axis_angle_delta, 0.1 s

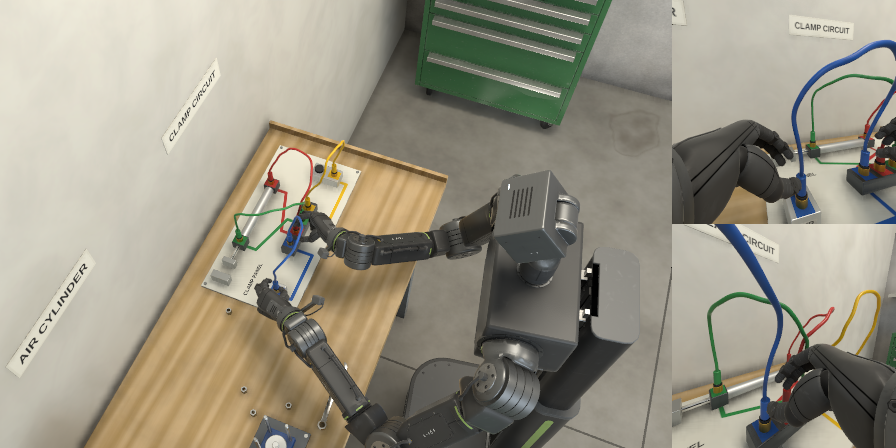R 587 -185 107, 74 5 -67, 36 -87 34, 23, tips 13 22 104, 20 57 106, 5 58 105, -8 34 55, -18 33 50. L 606 -17 105, 20 -72 -67, -94 6 -34, 23, tips 13 -21 105, 20 -56 105, 5 -57 105, -8 -34 56, -18 -33 50. Base. Camera 276 658 1600, 13 -51 -85, -97 -23 -1

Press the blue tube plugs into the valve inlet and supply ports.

right position: -2.5 0.6 0.6; rotation: 0.56 0.37 0.75 5.1; gripper: 2.3; thumb: 0.0 -0.1 0.1; index: 0.0 0.1 0.0; middle: 0.0 -0.1 0.0; ring: 0.0 0.0 0.0; little: 0.1 0.0 -0.1
left position: -2.0 3.2 0.7; rotation: 0.01 0.86 0.51 4.5; gripper: 2.2; thumb: 0.0 0.0 0.0; index: 0.0 0.0 0.1; middle: 0.0 0.0 0.0; ring: 0.0 0.0 0.0; little: 0.0 -0.1 -0.1
base: 0.0 0.0 0.0
